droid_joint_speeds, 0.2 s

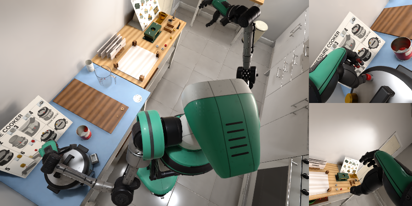R joints 83 35 -28 103 55 -90 24, 518 -151 1506, 47 18 -86, 81 30 51, 77, tips 15 1 124, 21 92 126, 4 93 125, -13 93 121, -27 93 108. L joints -44 16 78 108 65 -69 -29, 83 661 1026, 2 7 -100, -87 -49 -5, 26, tips 13 -27 123, 21 -68 125, 4 -68 125, -12 -69 121, -28 -70 109. Torso joints 420. Base. Camera -161 291 1986, 43 -19 -88, -18 -98 13

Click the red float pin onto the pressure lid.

[-0.01, 0.01, 0.01, 0.01, 0.01, 0.00, 0.00, 0.21, 0.000, 0.000, 0.000, 0.000, 0.000, 0.000, 0.000, 0.000, 0.000, 0.000, 0.000, 0.000, 0.000, 0.000, 0.000, -0.01, 0.00, 0.01, 0.02, 0.00, -0.01, 0.01, 0.66, 0.001, 0.021, 0.005, 0.000, -0.012, 0.000, 0.000, -0.015, 0.000, 0.000, -0.016, 0.000, 0.000, -0.022, 0.000, 0.000, 0.000, 0.000, 0.00]
